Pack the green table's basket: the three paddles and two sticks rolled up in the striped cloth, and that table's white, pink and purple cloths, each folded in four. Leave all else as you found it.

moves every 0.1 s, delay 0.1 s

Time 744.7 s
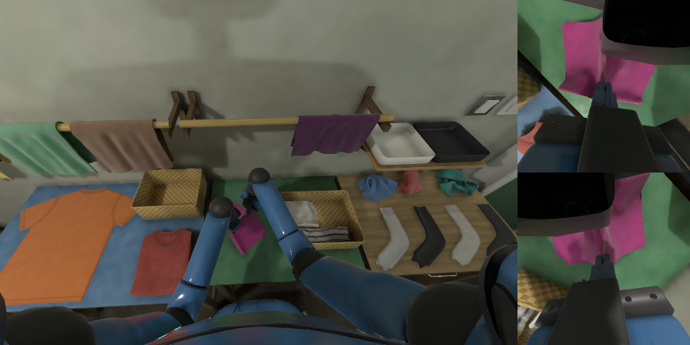C552 R489696349482598495429491570002e534644280 L473696333505598518571509430003e446653248 E497552

R499495500501500501500 L500495500500500501504
hold
R500500500 L500500500
L500500500500500500497
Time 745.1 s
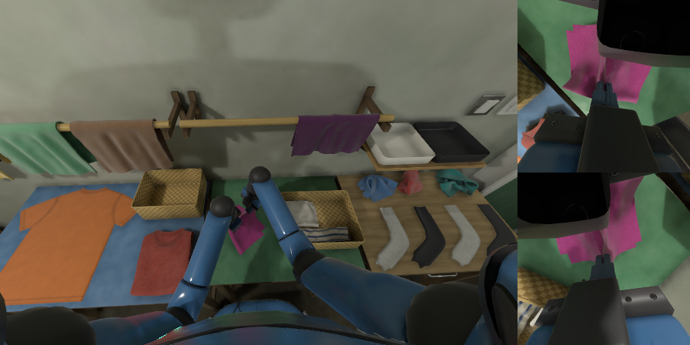C552 R489694349481598496430489570002e534644279 L473694333503598518570511430004e446653248 E497552

hold
L500500500500500500504
hold
hold
hold
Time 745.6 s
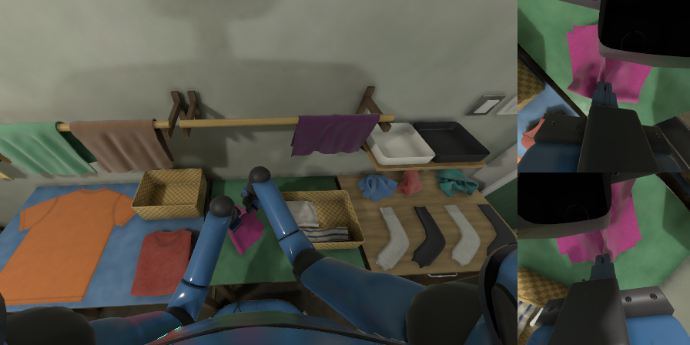C552 R489694349481598496430489570002e534644279 L473694333503598518570511430004e446653248 E497552

L500500500500500500497
hold
R500500500500500500506
R500502500 L500502499499500499508
R500505500499500499500 L500504499499500498506
R500507500498500498500 L500506500499500498500
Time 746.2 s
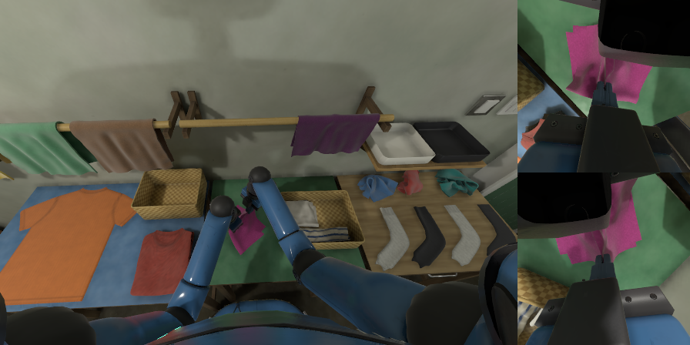C552 R489694349481598496429489570002e534644279 L473694333503598518570510430003e446653248 E497552

R500508500498500497500 L500507500498500498500
R500509500498500497500 L500508500498500498500
R500509500498500498500 L500508500498500497500
R500509500498500498500 L500508500498500497500
